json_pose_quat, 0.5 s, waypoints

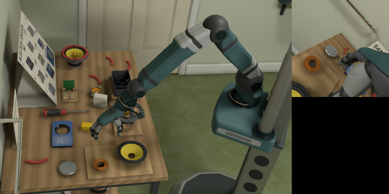R 504 409 110, -1 0 -100, 76 66 -1, 78, tips 15 0 124, 24 93 126, 6 93 125. Base. Camera 38 1463 1278, 23 -74 -64, -92 -38 10
{"arm": {"position": [0.504, 0.409, 0.110], "rotation": [0.003, -0.415, -0.910, 0.003], "gripper": 0.078, "thumb": [0.015, 0.000, 0.124], "index": [0.024, 0.093, 0.126], "middle": [0.006, 0.093, 0.125]}, "base": [0.000, 0.000, 0.000]}

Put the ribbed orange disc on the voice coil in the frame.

{"arm": {"position": [0.499, 0.474, 0.066], "rotation": [0.001, -0.376, -0.927, -0.001], "index": [0.024, 0.094, 0.125], "middle": [0.006, 0.094, 0.125]}, "base": [0.000, 0.000, 0.001]}
